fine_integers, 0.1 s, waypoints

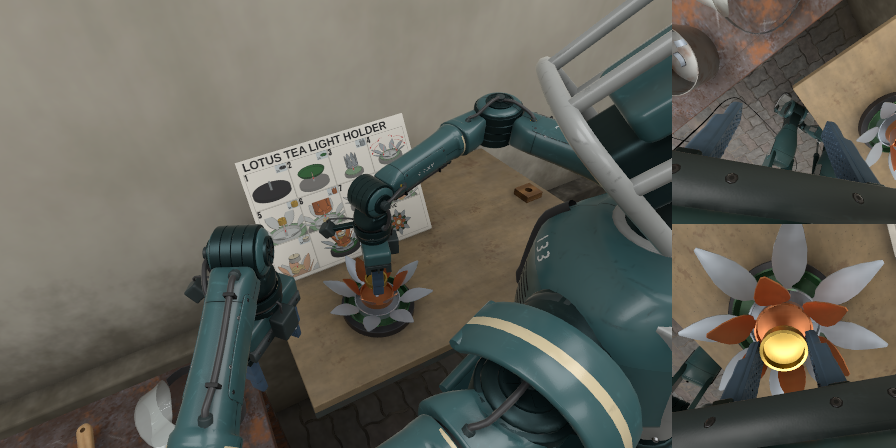R 404 77 952, 0 0 -100, 80 -60 -1, 44. L 341 343 1053, -1 1 -100, 38 -92 -2, 84. Base. Camera -4 452 1571, 62 -45 -64, -66 -75 -11
40390,7680,95190,-28028,-14080,39,4438,34063,34295,105284,-30663,-6140,109,8393,0,0,0

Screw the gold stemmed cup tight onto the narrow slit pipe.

40411,7676,94577,-28030,-14074,33,3461,34070,34215,105306,-30649,-6006,-49,8393,29,49,7
